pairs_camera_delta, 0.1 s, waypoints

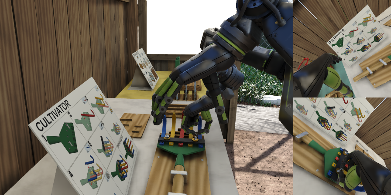R 162 126 912, 1 96 28, -99 -3 14, 4, tips 17 31 107, 20 54 108, 6 45 62, -10 43 56, -22 42 51. L 83 36 509, 1 96 28, 99 4 -16, 96, tips 15 12 123, 21 -106 124, 4 -106 125, -13 -107 122, -28 -104 102. Base. Camera 451, -1 -96 -28

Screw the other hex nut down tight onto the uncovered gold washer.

R: position x=+0 y=+7 z=+2 rotation rx=+0.0 ry=+0.0 rz=-0.1 grip=-4 thumb thumb_x=+0 thumb_y=+2 thumb_z=-2 index index_x=+0 index_y=-6 index_z=-3 middle middle_x=+0 middle_y=+0 middle_z=+0 ring ring_x=+0 ring_y=+0 ring_z=+0 little little_x=+1 little_y=-1 little_z=+1 | L: position x=+0 y=+0 z=+0 rotation rx=+0.0 ry=-0.1 rz=+0.1 | base forward=+0 left=+0 turn_left=+0.0
